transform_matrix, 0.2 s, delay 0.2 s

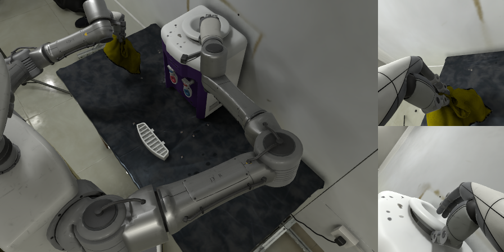R 759 37 391, 48 39 -79, 61 50 62, 37, tips 14 23 134, 23 76 135, 6 76 135, -11 80 132. L 662 399 239, 0 0 -100, -87 -50 0, 2, tips 17 -39 135, 26 -53 135, 8 -61 137, -12 -52 131. Base. Camera 100 -424 1088, 41 32 -85, 64 -77 1
right matrix: -0.629 0.612 0.479 0.759 0.777 0.496 0.387 0.037 -0.001 0.616 -0.788 0.391; gripper: 0.037; thumb: 0.014 0.023 0.134; index: 0.023 0.076 0.135; middle: 0.006 0.076 0.135; ring: -0.011 0.080 0.132
left matrix: 0.502 -0.865 0.000 0.662 -0.865 -0.502 0.003 0.399 -0.002 -0.002 -1.000 0.239; gripper: 0.002; thumb: 0.017 -0.039 0.135; index: 0.026 -0.053 0.135; middle: 0.008 -0.061 0.137; ring: -0.012 -0.052 0.131
base: 0.000 0.000 0.000

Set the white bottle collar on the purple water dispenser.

right matrix: -0.629 0.612 0.479 0.750 0.778 0.496 0.387 0.030 -0.001 0.616 -0.788 0.395; gripper: 0.057; thumb: 0.012 0.010 0.134; index: 0.024 0.083 0.135; middle: 0.006 0.083 0.136; ring: -0.011 0.085 0.132
left matrix: 0.504 -0.864 0.000 0.662 -0.864 -0.504 0.003 0.399 -0.002 -0.002 -1.000 0.239; gripper: 0.000; thumb: 0.021 -0.076 0.117; index: 0.019 -0.032 0.125; middle: 0.006 -0.046 0.130; ring: -0.012 -0.051 0.131
